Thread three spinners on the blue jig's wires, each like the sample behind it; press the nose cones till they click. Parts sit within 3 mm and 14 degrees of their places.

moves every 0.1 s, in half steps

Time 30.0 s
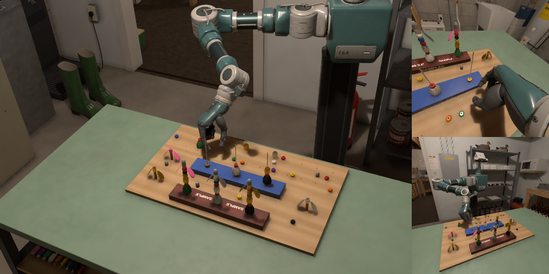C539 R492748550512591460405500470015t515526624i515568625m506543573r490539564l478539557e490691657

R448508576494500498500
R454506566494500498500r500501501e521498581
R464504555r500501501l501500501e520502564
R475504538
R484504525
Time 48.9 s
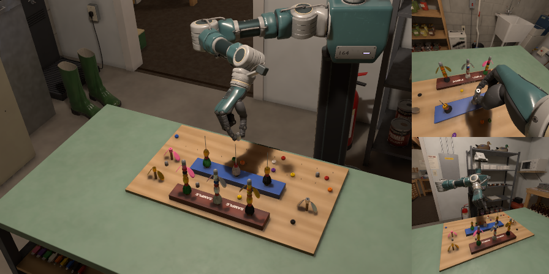C539 R510721526521589460411500454004t515531624i516557626m507545563r490542557l478541551e490693633

R489500491
hold
hold
hold
R503502502
R502506501
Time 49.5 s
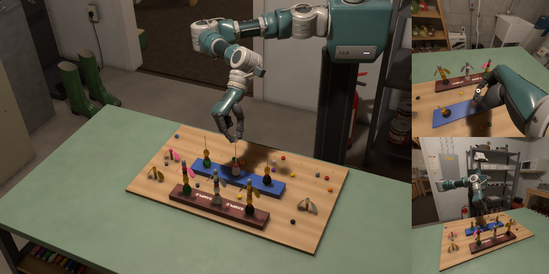C539 R508721524521589460411500454004t515531624i516557626m507545563r490543556l478541551e490693632

R502510501
R502510501
R503512502
R503516502
R503526502
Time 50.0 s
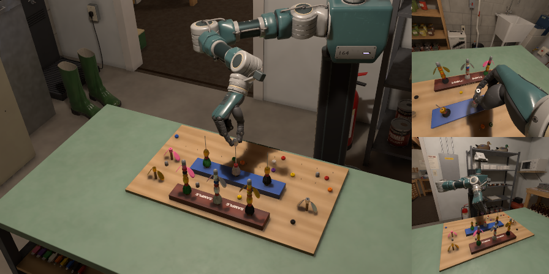C539 R508725524521589460411500454004t515531624i516557626m507545563r490543556l478541551e490694632

R502534501
R501544503
R501550503
R503550502
R503546502
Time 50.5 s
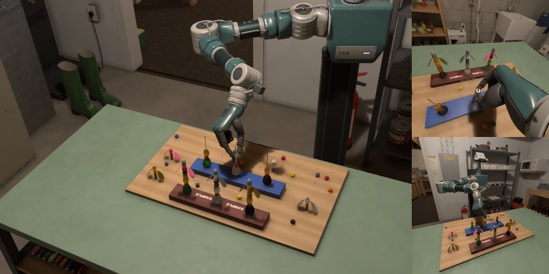C539 R508736524521589460411500454004t515531624i516557626m507545563r490543556l478541551e490695633

R503536502
R502526501
R502512501
R502504501
hold
hold
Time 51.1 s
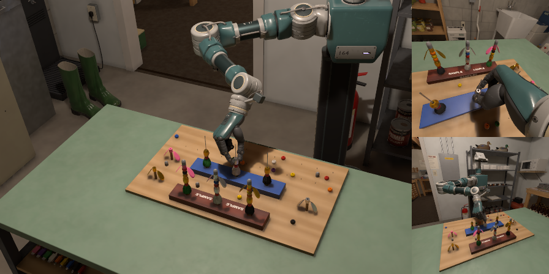C539 R508742524521589460411500454004t515531624i516557626m507545563r490543556l478541551e490697633

Rt503513496i502489496l500501500
Rt502502500i500504500m500500501
Rt500481503i498524503m500500502r500499502l500500501
Rt499463500i498539500m500499507r500499504l500500503
Rt499464499i499542496m500499509r500497507l501498503
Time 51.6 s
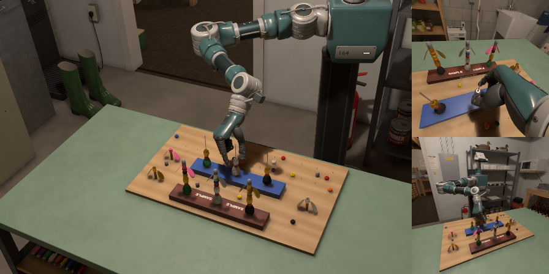C539 R508742524521589460411500454032t516515627i514579629m507544566r490542558l478542552e490697633

Rt500473496i501526495r500499507l501498504
Rt500487497m500500505l500499503
R503498502r500501503
Rr500500502l500500502
hold
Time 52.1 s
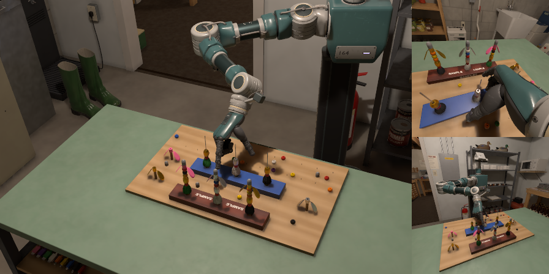C539 R508742524521589460411500454072t515488623i515605624m507544575r490540566l478540558e490697633

Rl500500502
Rl500500501
hold
Rl501499501
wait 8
R499494502502502501500t500508502i500492502
R497490501502504501500t500513502i500486502
R496486495503508502500t500515500i500484497e500496488
R495484489505510503500t500511496i500488493e503496478
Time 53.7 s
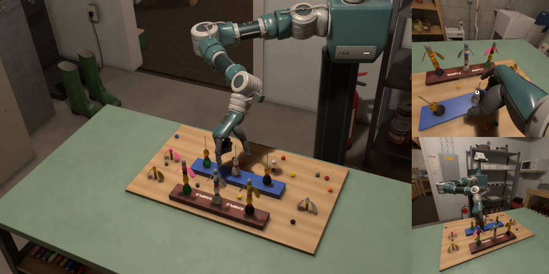C539 R507741524519590460410500457052t515500625i515591625m507544575r490540566l479539559e490696632

R495484482508514503500t500509491i500490486e506498461
R495486478509516504500t500511484i501489486
R497486476511516505500t500510486i501490490
R496488473513516506500t501512491i502490496
R496494473516518505500t500507498i500500499
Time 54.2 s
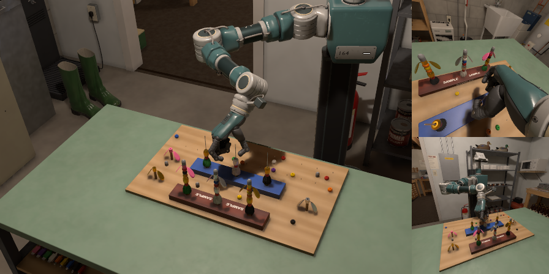C539 R505737518511593466405500469027t516517608i516574608m507544575r490540566l479539559e492697620

R498504474518518505500t500504499i500499499m500500499r500500499l500500499
R499508476518518505500t500500499i500497500m499500500r500500499l500500501
R501512477517518504500t501502499r499500500
R500516478517518504500r500500501l500500501
R502520479517518504500t500503500
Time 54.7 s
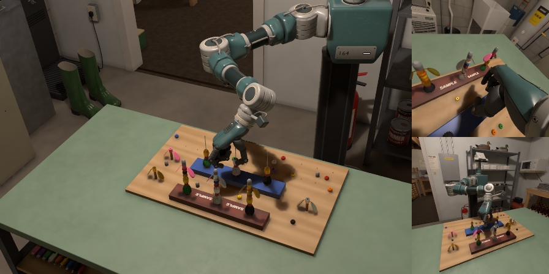C539 R504740512504598480401501484019t517522607i517570608m506544574r490540566l478539560e498698605

R503520481517518504500t500501499i501498499r501500500
R505520482515518503500t500503499i501495498m501500498r500500498l501500498
R505520484515520503500t500499500i500499500m501500500r500500499l501500500
R507524486514520500500t500502500i500498500m500500499l500500499
R510524485514520500500t500500501i499503501m500500501r500500501l500500501
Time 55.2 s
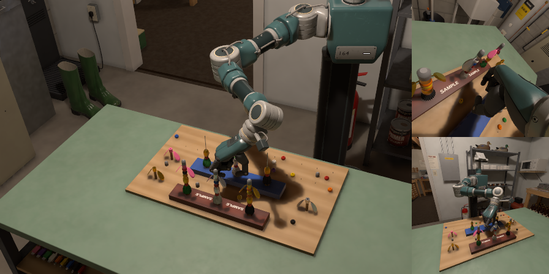C539 R504746507500600494400500501016t517524606i517567607m506544574r490540565l479539559e507699591

R512526486514520500500
R515526488512518500500
R517526492510518499500
R518528495510516499500
R519528496510512499500
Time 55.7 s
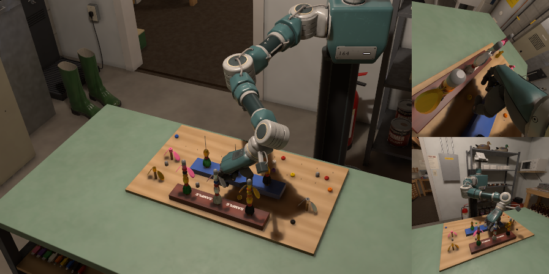C539 R507752505501600503401500516017t517525607i517569608m506544574r490540566l479539560e517701581

R517530499507508500500
R513526502504506501500
R509522504503504499500
R506516502
hold
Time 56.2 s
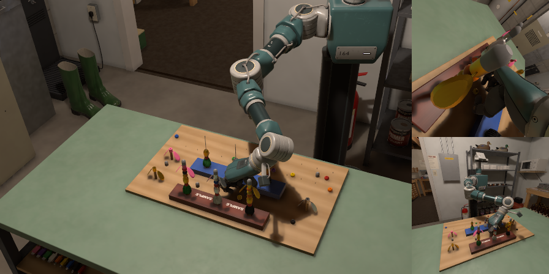C539 R510760504502600509402500522017t517525607i517569608m506544574r490540566l479539560e521704578

R503502502
hold
hold
R502508501t500503500i500497500
R502516501t501505500i501495500
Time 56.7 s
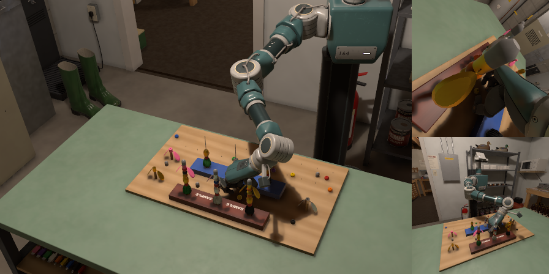C539 R510761504502600509402500522016t517525607i517569608m506544574r490540566l479539560e521705578

R502518501i501495500
R502510501i501495500
R503504502i500495500
Rt500502500i500495500
Rt500502500i501495500
